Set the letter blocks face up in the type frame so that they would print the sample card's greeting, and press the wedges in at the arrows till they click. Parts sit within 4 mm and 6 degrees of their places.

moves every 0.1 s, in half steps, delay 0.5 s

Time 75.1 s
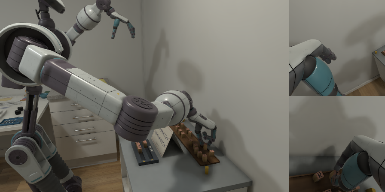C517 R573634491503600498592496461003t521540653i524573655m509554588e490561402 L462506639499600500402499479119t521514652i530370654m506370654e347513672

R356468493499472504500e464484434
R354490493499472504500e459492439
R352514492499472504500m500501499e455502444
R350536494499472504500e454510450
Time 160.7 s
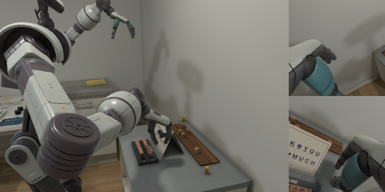C517 R521619469503600500600497499011t521536653i523581655m508554592e454558359 L461506639499600500402499479119t521514652i530370654m506370654e347513672

R579550584497530497500e565564626
R564546577497524497500e551550615
R537540560499516498500e532536581
R516526539499508498500
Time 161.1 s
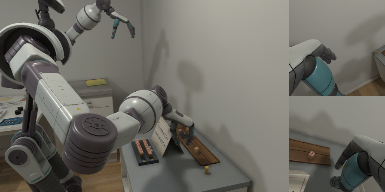C517 R545621471503600500596498473011t521536653i523581655m508554593e467565373 L461506639499600500402499478119t521514652i530370654m506370654e347512672

R502514519
hold
hold
hold
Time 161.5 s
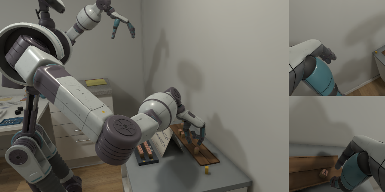C517 R558630484502600499591498458011t521536653i523581655m508554593e476574391 L462506639499600500402499478119t521514652i530370654m506370654e347512672

hold
R503502497
R507504496
R510512494
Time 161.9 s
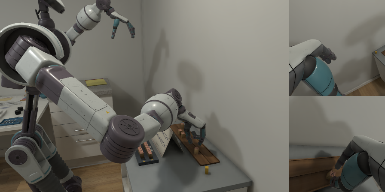C517 R559632488503600498590497456011t521536653i523581655m508554593e479577398 L461506639499600500402499479119t521514652i530370654m506370654e347513672

R509520496
R505526497
R500526498t500503500i500496500
R500520500t500506500i501493500
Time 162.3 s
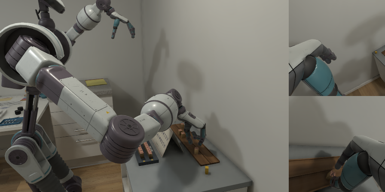C517 R559633487503600498590497456011t521536653i523581655m508554593e478577398 L461506639499600500402499479119t521514652i530370654m506370654e347513672

R500514502i501492500
Rt500505500i501492500
R500504500t500502499i500496499
Rt501507498i501492497m500500498
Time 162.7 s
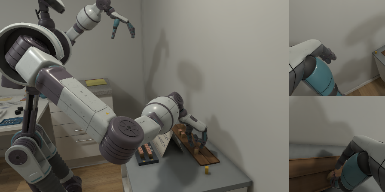C517 R560638487503600498590497456010t521537653i523580655m508554593e478579398 L462506639499600500402499479119t521514652i530370654m506370654e347513672

Rt502512496i502489495m501499496
R500496500t502513496i502488496
R500474500m500500496
R500444500m500500496e511476490
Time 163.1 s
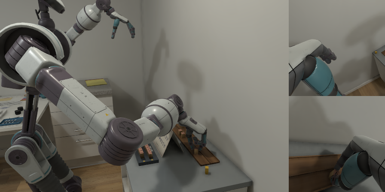C517 R560639487503600498590497456004t521540654i524574656m508554593e477580399 L461506639499600500402499479119t521514652i530370654m506370654e347513672

R500404500500498500500m500500496e518460486
R498374500500494500500e521452482
R492362498500486500500i502488496m500500496e520446476
R484368498500478502500e514444466
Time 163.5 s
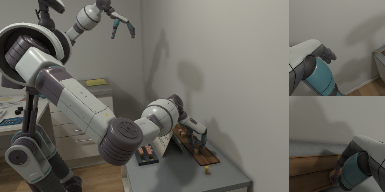C517 R560638487503600498590497456002t521541653i524574655m509554589e477579398 L462506639499600500402499479119t521514652i530370654m506370654e347513672

R475396494500462502500m500500496e497446450
R466430494500444502500e477452431
R453468489500426502500m500501497e457456412
R443490489501412502500e443456400
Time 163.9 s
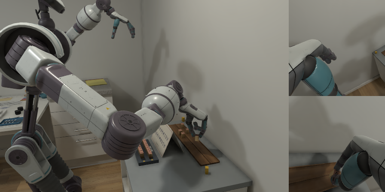C517 R560614487504600499592496460002t521541653i524574655m509554584e481570394 L461506639499600500402499479119t521514652i530370654m506370654e347513672

R437500487501404502500e437452401
R437498489503400503500
R443498491503406503500
R447500492503412503500e467434447
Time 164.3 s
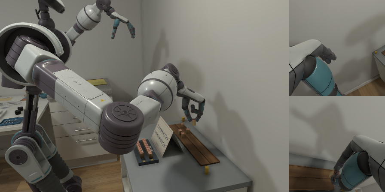C517 R553598486504600499600496497002t521541653i524573655m509554580e477560381 L461506639499600499402499479119t521514652i530370654m506370654e347513672

R451500491503418505500e484422461
R455498490503422505500e491442475
R453502491503424505500
R453502491503422503500
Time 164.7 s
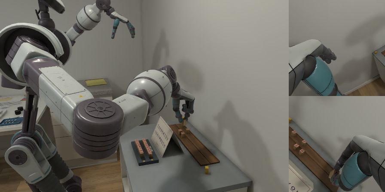C517 R540598484504600500579497561002t521542653i524573655m509555579e466550364 L461506639499600499402499479119t521514652i530370654m506370654e347513672

R451498491501418502500
R447500492501414504500
R442500493499406504500
R436502491499396504500e541516543
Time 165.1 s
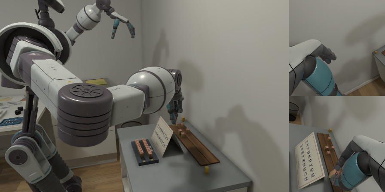C517 R529598482503600501533498594002t521542653i524573655m509555579e464539359 L461507639499600500402499478119t521514652i530370654m506370654e347513672

R434500491499390504500e550514551
R434500493499390504500e552514557
R434512493497394503500e552518559
R438524492498398501500e546520558
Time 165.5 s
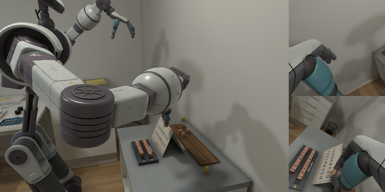C517 R518598480502600503472498596001t521542653i524573655m509555579e466542362 L461506639499600500402499479119t521514652i530370654m506370654e347513672

R444556493498410501500e536532556
R454586493498424501500e526540549
R463608493495442503500e515546542
R474614496496458501500e506548534
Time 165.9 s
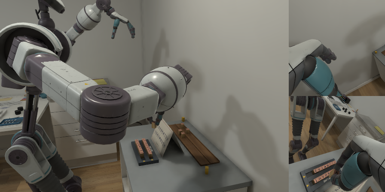C517 R504599478500600503413498549001t521542653i524573655m509555579e475544371 L462506639499600500402499478119t521514652i530370654m506370654e347512672

R484598498498474500500e502540525
R490576500500488500500e498530516
R496542499500496500500
hold
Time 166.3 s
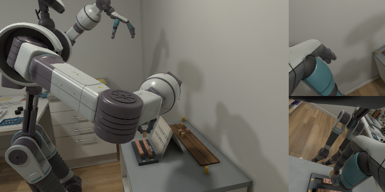C517 R494615477498600502400498496001t521542653i524572655m509555579e480552380 L461506639499600500402499479119t521514652i530370654m506370654e347513672

R498504500
hold
hold
R500502500
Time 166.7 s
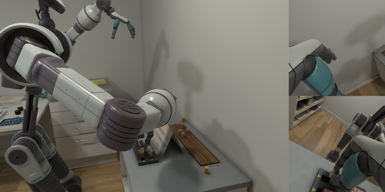C517 R492631477498600501401498484001t521542653i524572655m509555579e480558384 L462506639499600500402499479119t521514652i530370654m506370654e347513672

R500506500
R501512502502502499500
R501518502
R500522502
R499524504
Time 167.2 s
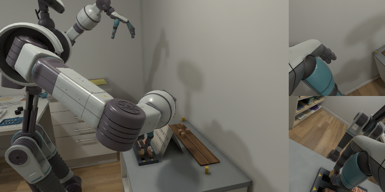C517 R492631477498600501401498484001t521542653i524572655m509555579e480559384 L461506639499600500402499479119t521514652i530370654m506370654e347513672

R499524504
R499522504t502510497i501491497m500501500
R498518501t501504499i501496499
R496512501t499500500i500501500m500499500
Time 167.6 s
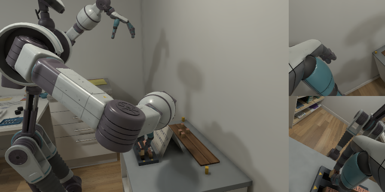C517 R492634477498600502401499485001t521542653i524572655m509555579e480560384 L461506639499600500402499479119t521514652i530370654m506370654e347513672

R496508499t500499500m500499500
R496502499
Ri500501500
Rt500499500i500502500
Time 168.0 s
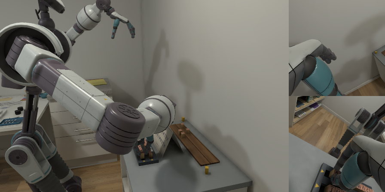C517 R492638478498600502401499485001t522542653i524572654m509555579e480562385 L461506639499600500402499479119t521514652i530370654m506370654e347513672

R500498500500502500500t500497500i499504500
Rt500497499
hold
R500494500t500499500i500502500m500500505
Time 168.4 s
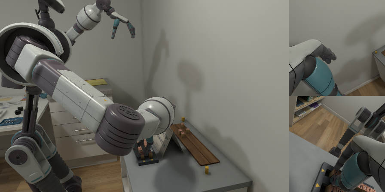C517 R491640478498600502401499485004t521540653i524574655m509555579e479563385 L461506639499600500402499479119t521514652i530370654m506370654e347513672

R500486500
R502474500m500500510
R502468499i500501500
R516468493500512500500m500501505
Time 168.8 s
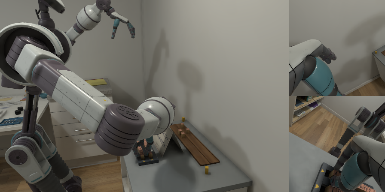C517 R491640478499600502401499486009t521537652i523578655m509555579e479563385 L461506639499600500402499479119t521514652i530370654m506370654e347513672

R536474486500530500500m500500503
R568484471500556500500m500500503e482476463
R598496457500582502500e473476450
R621500448500600502500e465478447
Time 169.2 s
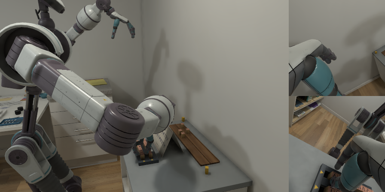C517 R491636478499600502401499486010t521536653i523579655m509554587e479561384 L461506639499600500402499479119t521514652i530370654m506370654e347513672

R630502444500608502500e461484448
R635500441500610498500e460482450
R635502441500610498500e461484454
R633504443502610499500e466486461
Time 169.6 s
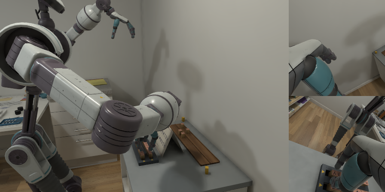C517 R501631474499600502401499514011t521536653i523580655m509554592e476556378 L461506639499600499402499479119t521514652i530370654m506370654e347513672

R632508443502610499500e469488466
R621512446501602496500e475492474
R605512455501588496500e482494481
R573508468501562494500e489494487
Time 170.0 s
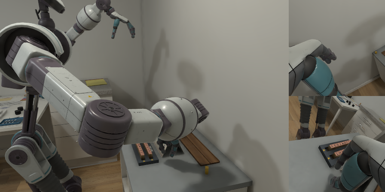C517 R529631462499600501439498579011t521536653i523580655m509554592e469553369 L462506639499600500402499479119t521514652i530370654m506370654e347513672

R541508483501534494500
R516506493501514496500
hold
hold
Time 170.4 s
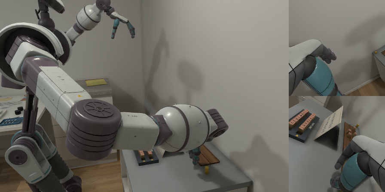C517 R555633451499600503510498599011t521536653i523580655m509554592e465552364 L461506639499600500402499479119t521514652i530370654m506370654e347513672

hold
hold
R501502504
R504504509500498500500
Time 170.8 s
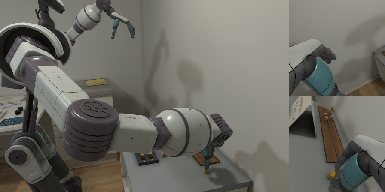C517 R563634447500600504532497595011t521536653i523580655m509554592e465552364 L461506639499600500402499479119t521514652i530370654m506370654e347513672

R506512510498496500500
R504520509
R503526507500498500500
R501528502i500499500
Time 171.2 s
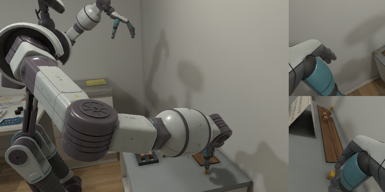C517 R563634447501600504532496595011t521536653i523580655m509554592e465552364 L461506639499600500402499479119t521514652i530370654m506370654e347513672

R500522498t500504500i500495500
R500516500
R500508500i500495500
Rt500503500i500495500
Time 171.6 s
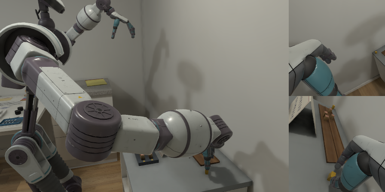C517 R563637449501600503530497595011t521536653i523580655m509554592e466553365 L461506639499600500402499478119t521514652i530370654m506370654e347513672

Rt500499500i500499500
Rt501508498i501492497m500500499
R500496500t502517495i503484494m500499496
R500472500t503523493i504479492
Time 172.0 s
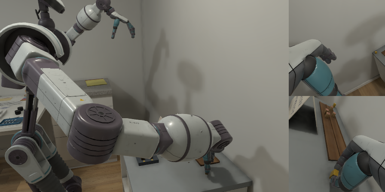C517 R564642449501600503530496595005t521539653i524576655m509554592e466556367 L461506639499600500402499479119t521514652i530370654m506370654e347513672

R498440501m500500496e498468483
R490404506500506500500t503522493i503479492m500500496e490450471
R477384509500514500500m500500496e479442460
R452400520500526500500m500500496
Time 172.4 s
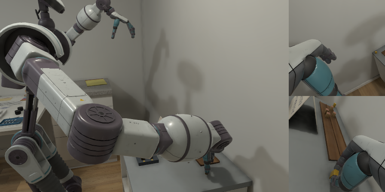C517 R564641449501600503530497595003t521540653i524573654m509554591e466556367 L461506639499600500402499479119t521514652i530370654m506370654e347513672

R428434528500536500500m500500496
R416458534500542500500
R418476536500544500500t505520493m500500496
R417496538502544500500e457508474
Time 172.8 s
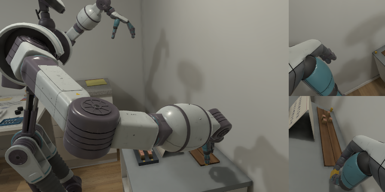C517 R562627450501600503533497594000t520543652i524571654m509554586e465550364 L462506639499600500402499479119t521514652i530370654m506370654e347513672

R415506538502544500500e459530482
R414514535500546500500m500502499
R411526539500550498500
R408538540499550498500
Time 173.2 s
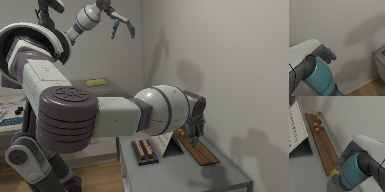C517 R546613457503600502560497580000t520543652i524571654m509554581e454538352 L461506639499600499402499479119t521514652i530370654m506370654e347513672

R401546545498554500500
R390558548498560500500
R401560545499554498500
R434548530499536498500
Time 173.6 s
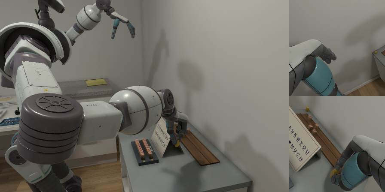C517 R527616464503600502583496556000t521543652i524572654m509556579e448544349 L461506639499600499402499479119t521514652i530370654m506370654e347513672

R468530513498518500500
R489518504
R498508501498502501500
hold
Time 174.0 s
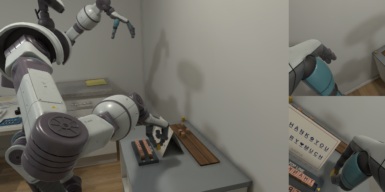C517 R506627474504600501598495520001t521543653i524572654m509556579e448561356 L461506639499600500402499479119t521514652i530370654m506370654e347513672

hold
R500504498500498502500
R502508499500496502500
R503514497500496502500
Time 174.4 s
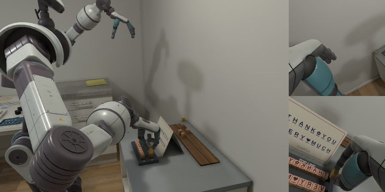C517 R502631476505600500599495511002t521543653i524573654m509556579e448567359 L461506639499600500402499479119t521514652i530370654m506370654e347513672

R500518498e501496496
R500520498500498500500
R500520500
R500522500
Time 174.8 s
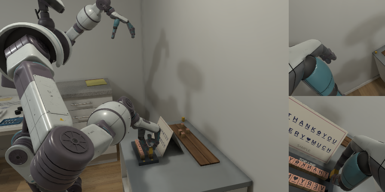C517 R502632475504600500599496513002t522542653i524573655m509556579e448567359 L461506639499600500402499479119t521514652i530370654m506370654e347512672

R500520500
R500514500
R500510500
hold
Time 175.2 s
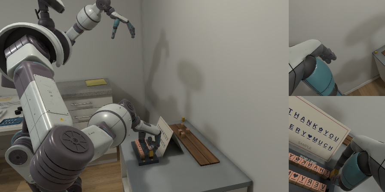C517 R503635475504600499599496514002t522542653i524574655m509556579e448567359 L461506639499600500402499479119t521514652i530370654m506370654e347513672

hold
hold
R500502500
R500504500
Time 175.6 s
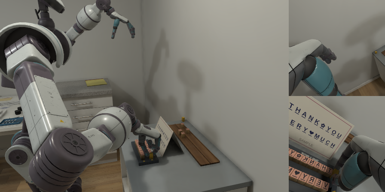C517 R503639475504600499599497514002t522542653i524574655m509556579e447569359 L461506639499600500402499479119t521514652i530370654m506370654e347513672

R500508500
R500512500
R500514500
R498516500
R498516500
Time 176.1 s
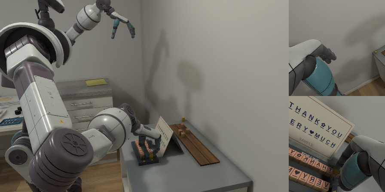C517 R503639475504600499599496514002t522542653i524574655m509556579e447569359 L461506639499600500402499479119t521514652i530370654m506370654e347513672

R500514500
hold
Rt503520493
hold
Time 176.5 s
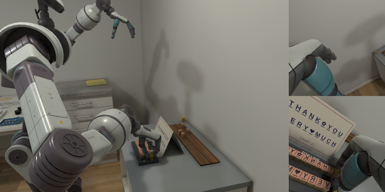C517 R503641475504600500599496514002t521542652i524573655m509556579e447570360 L461506639499600500402499479119t521514652i530370654m506370654e347513672

hold
R500514498500500500500
R500516498
R500518498
R500520498
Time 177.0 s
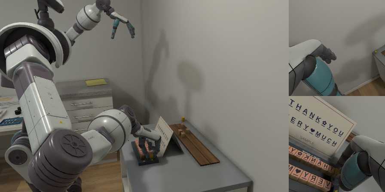C517 R503641475504600500599497514001t521543652i524573655m509556579e447570360 L461506639499600500402499479119t521514652i530370654m506370654e347513672

hold
hold
R499522498
R499524498t503521493i504478492
R499526498
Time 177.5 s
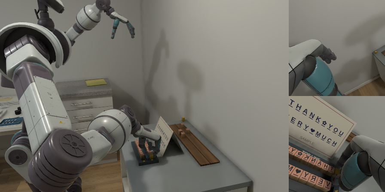C517 R503641475503600500599497514001t521543652i524573654m509556579e447570360 L461506639499600500402499479119t521514652i530370654m506370654e347513672

R499528498
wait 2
R499520498
R499512498
R498504500
R498498500t502516495i502482494
